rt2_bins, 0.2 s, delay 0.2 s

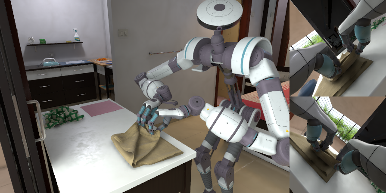R 625 -61 916, 58 11 -81, 75 32 58, 0, tips 22 51 152, 30 69 154, 6 68 154. L 630 45 913, 57 -11 -81, -76 31 -58, 0, tips 23 -50 153, 30 -70 155, 6 -68 154. Base. Camera 1151 805 1394, -50 -81 -30, -84 54 -3

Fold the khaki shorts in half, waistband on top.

0 128 128 128 128 128 128 254 128 128 128 128 128 128 128 128 128 128 128 127 128 128 128 255 128 128 128 128 128 128 128 128 128 128 128 128
